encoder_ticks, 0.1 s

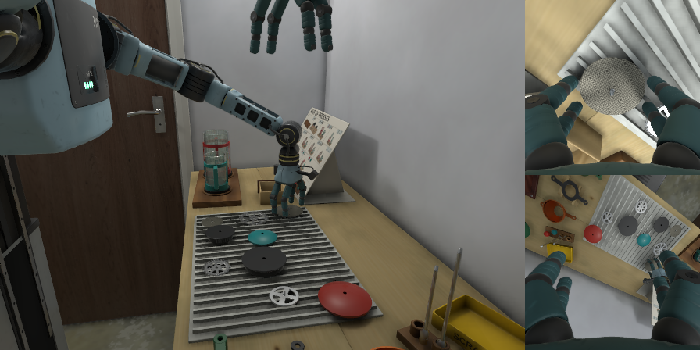R joints 130 18 -102 86 -53 94 126, 431 -27 1232, 0 0 -100, -50 87 0, 110, tips 19 -63 131, 19 63 131, -19 63 131, -19 -63 131. L joints 66 43 -95 66 -98 63 -110, 527 314 794, 0 0 -100, -71 -70 0, 80, tips 19 48 131, 19 -48 131, -19 -48 131, -19 48 131. Torso joints 760. Base. Camera 284 -582 1201, 17 93 -32, 98 -18 -1
3521,2252,887,3030,1445,3117,3480,110,19,-63,131,19,63,131,-19,63,131,-19,-63,131,2799,2540,963,2800,929,2763,798,80,19,48,131,19,-48,131,-19,-48,131,-19,48,131,760,0,0,2048

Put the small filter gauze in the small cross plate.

3522,2252,888,3031,1445,3117,3481,87,19,-51,131,19,51,131,-19,51,131,-19,-52,131,2823,2569,966,2852,926,2790,815,80,19,48,131,19,-48,131,-19,-48,131,-19,48,131,760,0,0,2048
